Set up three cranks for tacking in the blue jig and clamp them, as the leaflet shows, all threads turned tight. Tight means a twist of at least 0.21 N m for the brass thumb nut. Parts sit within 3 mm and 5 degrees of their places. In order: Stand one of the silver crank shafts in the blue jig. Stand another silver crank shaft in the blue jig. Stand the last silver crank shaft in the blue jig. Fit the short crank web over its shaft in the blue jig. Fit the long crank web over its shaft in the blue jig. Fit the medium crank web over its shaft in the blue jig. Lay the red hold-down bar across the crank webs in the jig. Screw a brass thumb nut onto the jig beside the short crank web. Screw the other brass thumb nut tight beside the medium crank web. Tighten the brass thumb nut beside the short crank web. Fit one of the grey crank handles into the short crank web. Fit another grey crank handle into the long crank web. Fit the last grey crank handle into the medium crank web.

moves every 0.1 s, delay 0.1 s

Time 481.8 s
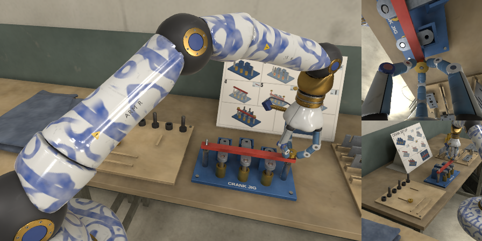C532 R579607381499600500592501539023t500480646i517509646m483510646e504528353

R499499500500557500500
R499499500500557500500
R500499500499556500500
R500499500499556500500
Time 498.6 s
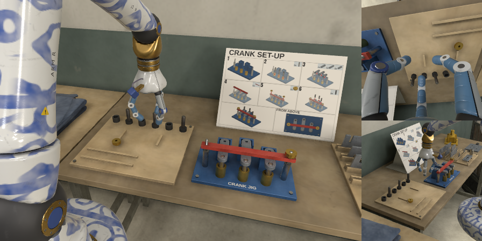C532 R481597411500600500431500572050t500467647i529516647m471516647e458496342

R470500510501456500500
R469500510500456500500
R468502511500456500500
R467507512500456501500
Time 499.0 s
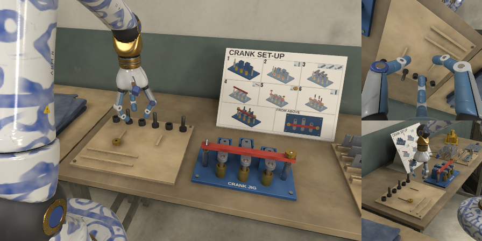C532 R468597415500600500401500515050t500467647i529516647m471516647e456496343

R466513512500456501500
R467523511501456501500
R471534510501459501500
R480541507500473500500
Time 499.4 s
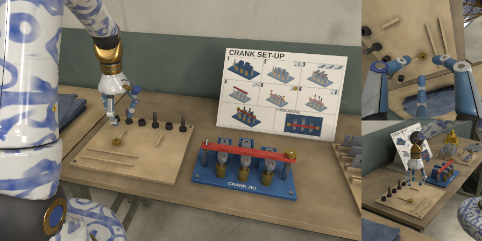C532 R453605419499600500413499451050t500467647i529516647m471516647e455499348

R488541504500487500500
R494532501
R498521500
R500511500
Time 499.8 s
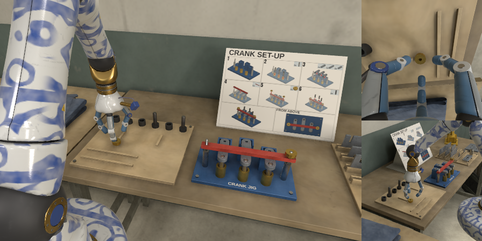C532 R449620421499600499423499436050t500467647i529516647m471516647e456505358

R500503500501500500500
hold
hold
R500500500
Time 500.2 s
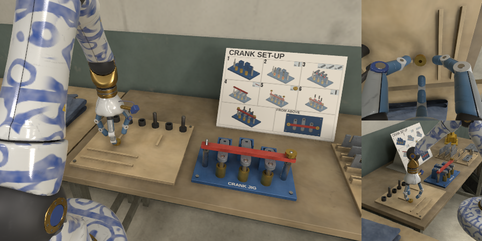C532 R449622421499600500423500436050t500467647i529516647m471516647e456506359

hold
hold
hold
hold
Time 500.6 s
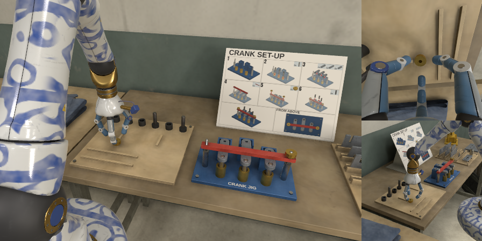C532 R449622421499600500423500436050t500467647i529516647m471516647e456506359

hold
hold
R500504501t500505500i496498500m504498500
R501508502t500510500i491495500m509495500
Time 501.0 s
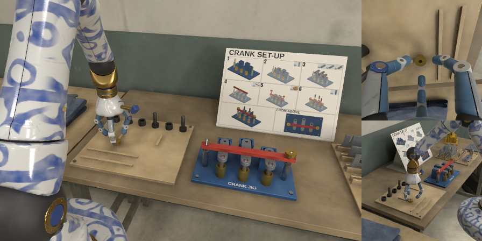C532 R449622421499600500423500436050t500467647i529516647m471516647e456506359

R501510502500501499500t500512500i490494500m511494500
R501510502t500506500i495497500m505497500
R500510501t500505498i494496497m506496497
R500510500t500502500i498499500m502499500
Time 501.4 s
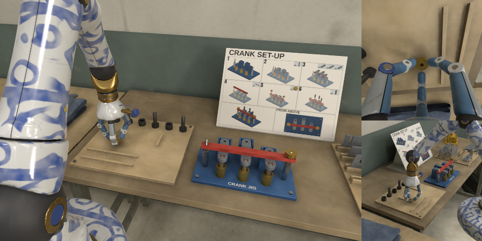C532 R449626422500600500423500437029t500478647i520511647m480511647e455508362

R500506500t500503499i497499499m503498499
R500503500t500506498i493496498m507497498
Rt500507497i491495496m508496496
Rt500507497i490494496m509495496
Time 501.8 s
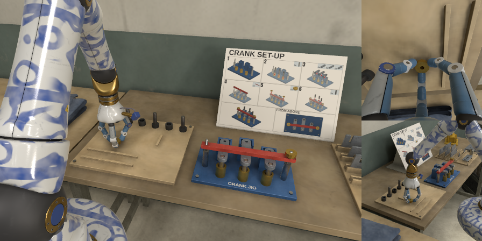C532 R449628422500600500423500437025t500480646i518511646m482510646e455509363

Rt500508497i490494495m510494495
Rt500509497i489493495m511494495
Rt500509496i488493494m512493494
Rt500509496i488492494
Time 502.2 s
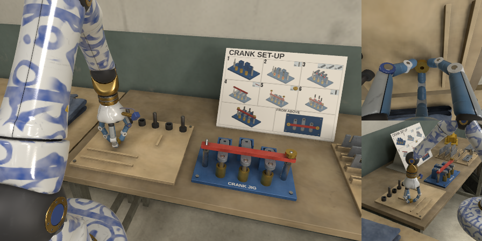C532 R449628422500600500423500437024t500480646i518510646m483510646e455509363

hold
hold
hold
R501488500
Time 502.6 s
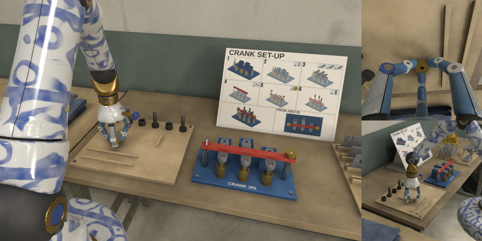C532 R449628422500600500423500437024t500481646i518510646m483510646e455509363

R502475499
R505459498
R510448496t500510496i486492494m513492494e498480472
R522447491t500512495i484491492m515491492e501480469
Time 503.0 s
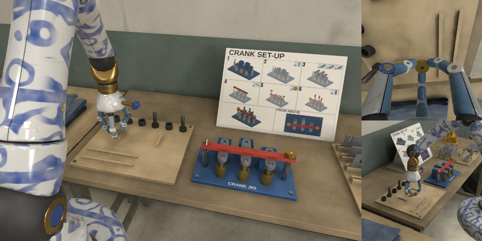C532 R450616421500600501423501437024t500480646i518510646m483510646e456505358

R535453486499499500500t500513494i482490491m516490491e506483470
R547468481499498501500t500514494i482490490m517490491e510488474
R554483479499498501500
R558494477500498500500
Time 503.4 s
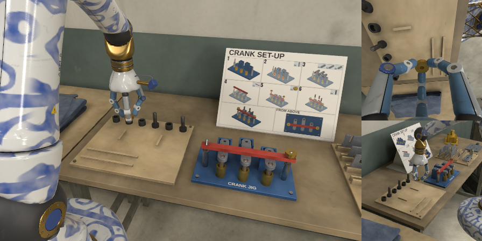C532 R467599415499600500424500435023t500481646i518510646m483510646e458497345

R559499476500498500500
R559501476500498500500
R559501477499498500500
R558500476499497500500t500512495i485491492m514491493
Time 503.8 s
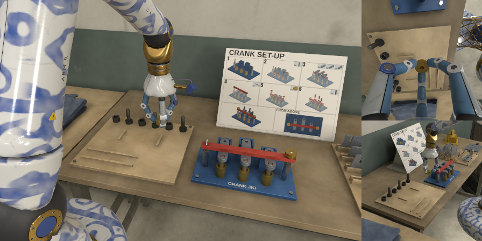C532 R493598406499600501426500433023t500481646i518510646m483510646e465496339

R557501476t500513494i483490491m516490491
R553503478500499499500t500512495i485492492m514491492
R545505482500499499500t500513494i483491491m516490491
R530508488t500514493i482490490m517490490
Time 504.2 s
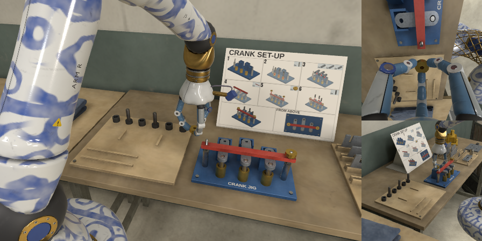C532 R517599397499600500428499431024t500480646i518510646m483510646e474498338

R516510494
R506507498t500509496i488493494m512493494
R502502499
hold
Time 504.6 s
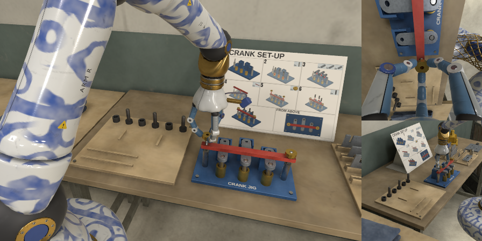C532 R523603394499600500428499431024t500480646i518510646m483510646e479500339

Rm511493494
hold
hold
hold
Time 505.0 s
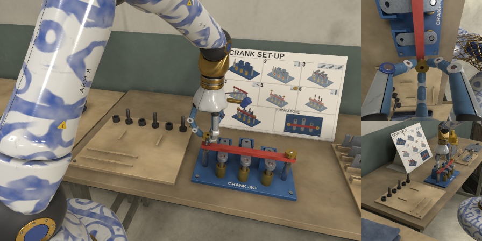C532 R523602394499600500428499431024t500480646i518510646m483510646e479500339

hold
hold
hold
hold
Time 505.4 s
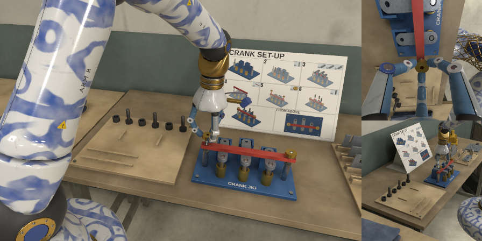C532 R523602394499600500428499431024t500480646i518510646m483510646e479500339

hold
R499500501
R499500502
R500500502
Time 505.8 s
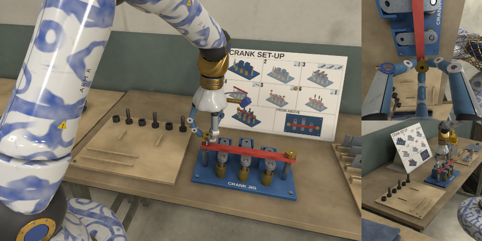C532 R523602395499600500428499431024t500480646i518510646m483510646e479500339

R500501502
R500503501
R500504500
R500505500e505501497
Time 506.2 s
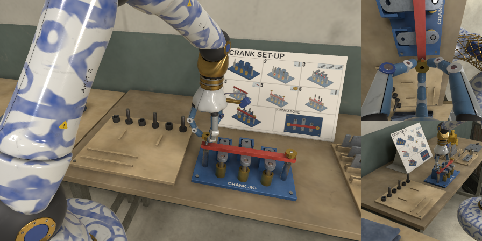C532 R523603395499600500428499431024t500480646i518510646m483510646e479501340

R500505500e507502496
R500505500e506502498
R499505500
R500505500
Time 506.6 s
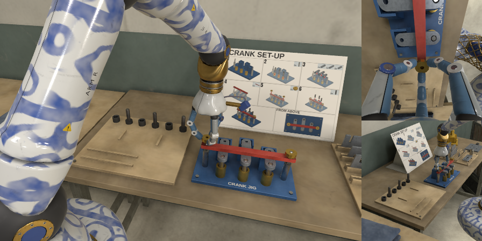C532 R523606395499600500428499431024t500480646i518510646m483510646e481501339

R500504500
R500499500t500512495i484491492m514491493
Ri483490491m515491492
hold
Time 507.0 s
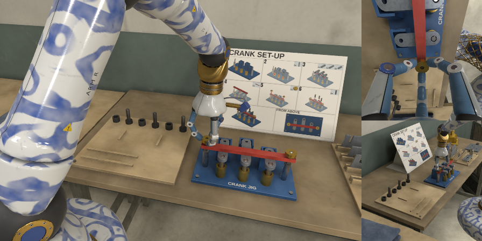C532 R523606395499600500428499431024t500480646i518510646m483510646e482502339

hold
hold
hold
Rt500510496i486492493m512492494
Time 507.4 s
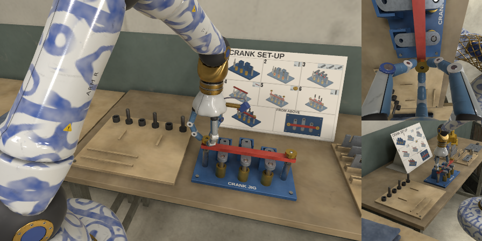C532 R523606395499600500428499431024t500480646i518510646m483510646e481502339

R500500501500502500500t500509496i487493493m511493494
R500500501500520500500
R499500501500542500500t500510496i486492493m512492494
R499500501500554500500t500511495i484491492m514490492
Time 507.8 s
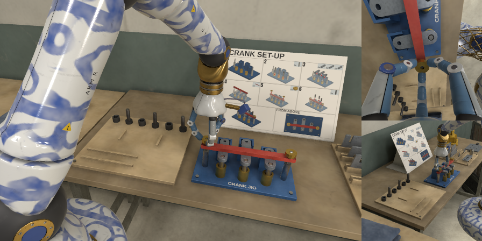C532 R523606395499600500415499447024t500480646i519510646m483510646e481502340

R499500500500556500500t500513494i482491490m515489491
R500500500499557500500t500514494i480491490m515489491
R500500500499557500500
R499500501499556500500i481491490
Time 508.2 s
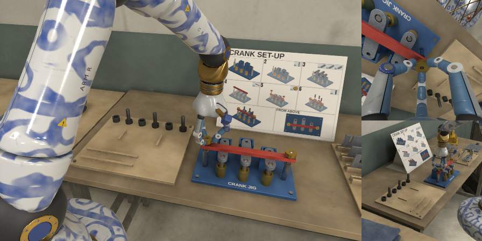C532 R523606395499600500404499527023t500480646i518509646m484509645e478501342

R499500501500556500500
R499500501500556500500
R499500501499557500500
R499500501499557500500
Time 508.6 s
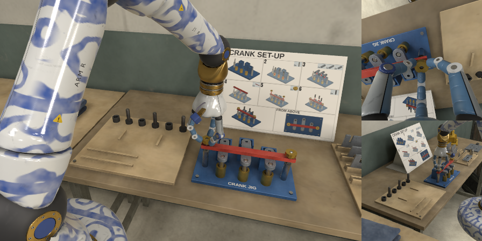C532 R523606395499600500455499589023t500480646i518509645m483509645e474501345

R499500501499556500500
R499500500500556500500e490502511
R499500501500556500500i483492491m517491491
R499500501500556500500
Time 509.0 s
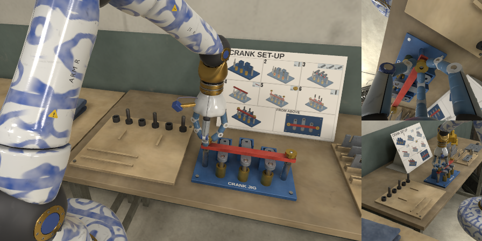C532 R523606395499600500537500593023t500480646i517509645m483509646e471502349

R499500501499557500500
R499500501499557500500
R499500501500556500500
R499500501500556500500
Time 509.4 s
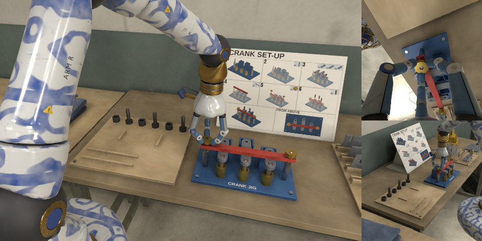C532 R523606395499600500594501535023t500480646i517510645m482509646e467503353

R499500501499556500500
R499500501499556500500i484490491m518490490
R500501501499557500500
R500501501500557500500e487509515
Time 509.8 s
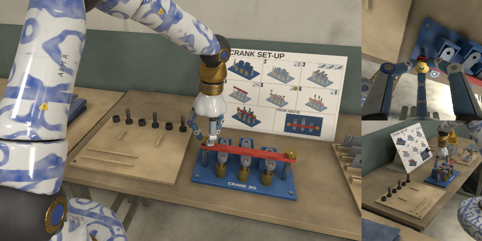C532 R523606395499600500589501454023t500481646i517510646m483510646e463505357

R499500501499556499500
R499500501499556499500
R500501501499557500500
R500501501499557500500
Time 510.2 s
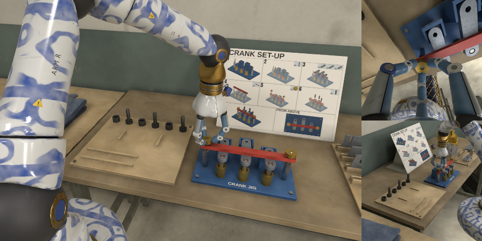C532 R523606395499600500525500403023t500481646i518510646m483511646e457509363

R500500501499556500500
R500500500500556500500m516488490
R500501500500554500500
R500500500499535500500
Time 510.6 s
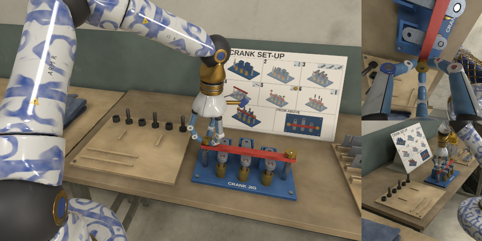C532 R523606395499600501445500416023t500481646i518510646m484510646e453513368

R500500500499514500500
Rt501511495i483492492m513489492
Rt501509496i486494494m510491494
hold
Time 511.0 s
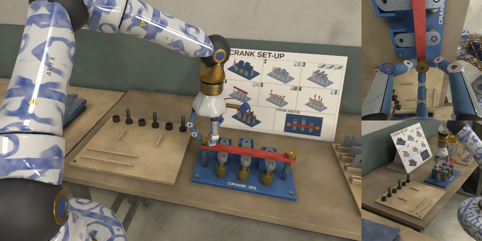C532 R523606395500600500428500430023t500481646i518510646m483510646e451516371

Rt500507497i489495496m509493496
Rt500503499i496498499m504497499
Rt500499500i501500500m500501500
Rt500499500m499500500
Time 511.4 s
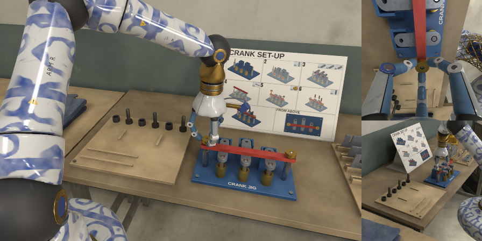C532 R523606395500600500428500430025t500480646i519510646m483510646e451516370

R500501500500497500500t500498500i501501500m499501500
R500501500500479500500t500498500i501501500m498501500
R500500500501458500500t500497499i502501499m497501499
R500499500501446500500i502501499m498501499
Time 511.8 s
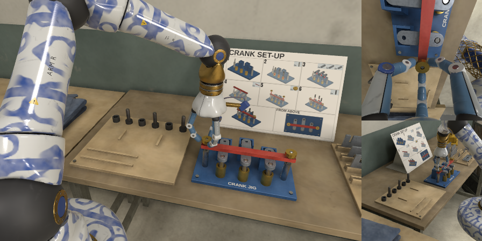C532 R523607395500600500445500417030t500477646i521512647m481511646e452515370

R500499500501444500500t500499500
R500500500500444500500t500499501i500500501m499501501e510491488
R500500500500444500500t500499501i500500501m499501501
R500500500501443501500t500499500m499501501
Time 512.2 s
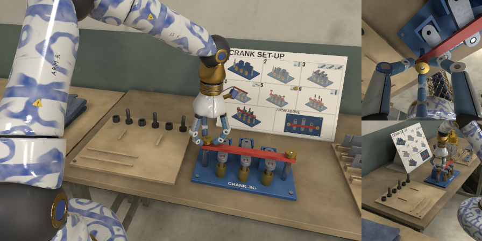C532 R523607395500600500524500403034t500475646i522512646m479513646e456510364

R500499500501443501500t500499500m499500500
R500499500501444500500i500501500m499500500
R500500500501444500500
R500500499501444500500
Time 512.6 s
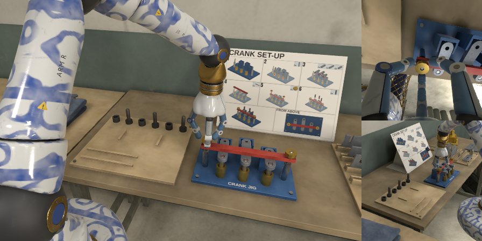C532 R523607395499600500589500454035t500474646i522513647m478513646e461506358

R500500500501444500500
R499500500500444501500
R500499500500444501500e508497493
R501499500501444500500
